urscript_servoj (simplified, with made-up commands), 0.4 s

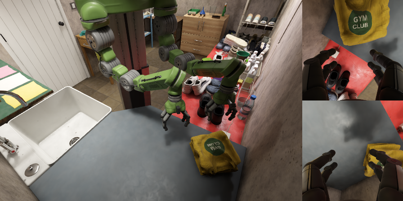R joints -25 7 61 54 113 147 67, 555 -10 1026, 19 -4 -98, 26 97 1, 84, tips 19 -51 147, 18 50 147, -18 50 147, -18 -50 147. L joints 3 16 64 37 59 -140 116, 625 204 1042, 14 -7 -99, -46 -89 0, 84, tips 18 50 147, 18 -50 147, -18 -50 147, -18 50 147. Torso joints 756. Base. Camera 913 -289 1621, -66 29 -69, 44 90 -5
right: servoj([-0.4371, 0.1202, 1.0649, 0.9360, 1.9710, 2.5711, 1.1680])
right: rq_move(84)
right: set_thumb([0.019, -0.051, 0.147])
right: set_index([0.018, 0.050, 0.147])
right: set_middle([-0.018, 0.050, 0.147])
right: set_ring([-0.018, -0.050, 0.147])
left: servoj([0.0484, 0.2870, 1.1087, 0.6395, 1.0235, -2.4392, 2.0165])
left: rq_move(84)
left: set_thumb([0.018, 0.050, 0.147])
left: set_index([0.018, -0.050, 0.147])
left: set_middle([-0.018, -0.050, 0.147])
left: set_ring([-0.018, 0.050, 0.147])
set_torso([0.756])
set_base([0.000, 0.000, 0.0000])

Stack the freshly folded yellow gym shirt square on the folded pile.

right: servoj([-0.4376, -0.0611, 1.2045, 1.0034, 1.9060, 2.6476, 1.1011])
right: rq_move(64)
right: set_thumb([0.019, -0.054, 0.147])
right: set_index([0.018, 0.055, 0.147])
right: set_middle([-0.018, 0.054, 0.147])
right: set_ring([-0.018, -0.054, 0.147])
left: servoj([0.0307, 0.1565, 1.2580, 0.6431, 1.0602, -2.5059, 2.1150])
left: rq_move(66)
left: set_thumb([0.018, 0.054, 0.147])
left: set_index([0.018, -0.054, 0.147])
left: set_middle([-0.018, -0.055, 0.147])
left: set_ring([-0.018, 0.055, 0.147])
set_base([0.000, 0.000, 0.0004])
